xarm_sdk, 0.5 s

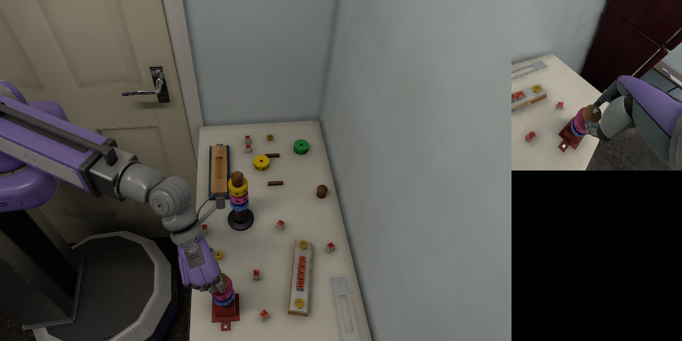R 549 -394 175, 21 3 -98, 12 -99 0, 12, tips 15 23 122, 15 67 123, 7 33 70, -8 29 64, -17 31 57. Base. Camera 590 -755 982, 8 63 -77, 99 -15 -2
arm.set_servo_cartesian([549.1, -393.9, 175.3, -179.8, -12.1, 6.9])
arm.set_gripper_position(113)
arm.move_thumb(15.0, 22.7, 121.6)
arm.move_index(15.0, 67.2, 122.8)
arm.move_middle(6.9, 32.8, 70.1)
arm.move_ring(-8.1, 28.7, 64.3)
arm.move_little(-17.0, 30.8, 56.5)
base.move(0.0, 0.0, 0.0)

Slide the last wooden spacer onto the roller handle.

arm.set_servo_cartesian([548.8, -393.7, 159.9, -179.8, -12.1, 6.8])
arm.set_gripper_position(0)
arm.move_thumb(16.1, 30.7, 120.6)
arm.move_index(16.0, 59.2, 121.8)
arm.move_middle(6.8, 32.9, 69.9)
arm.move_ring(-7.8, 29.2, 63.3)
arm.move_little(-16.2, 30.9, 57.3)
